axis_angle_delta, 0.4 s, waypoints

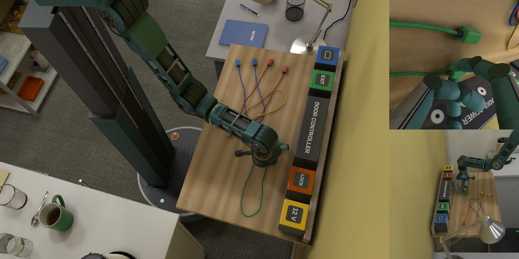R 482 -109 18, 25 56 -79, 33 72 62, 24, tips 0 29 106, 12 7 151, -14 8 151. Base. Camera 467 -626 1207, -21 41 -89, 98 15 -16

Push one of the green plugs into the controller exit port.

position: -0.2 0.2 1.8; rotation: -0.01 0.00 -1.00 16.4; gripper: 0.9; index: -1.0 -0.6 -0.6; middle: 1.1 -0.6 -0.5
base: 0.0 0.0 -0.1
